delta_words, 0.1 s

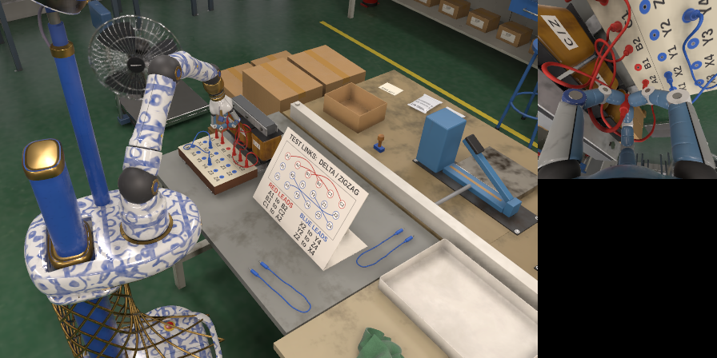R -146 1195 1696, 20 97 13, -90 13 43, 8, tips 0 -13 132, 9 5 130, -11 6 131. Base. Camera 1359, 1 65 76, 100 -1 0

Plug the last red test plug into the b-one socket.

R right 2 down 31 away 2 tipaway 1 close 8t500504497i497498498m505496496 B500500500
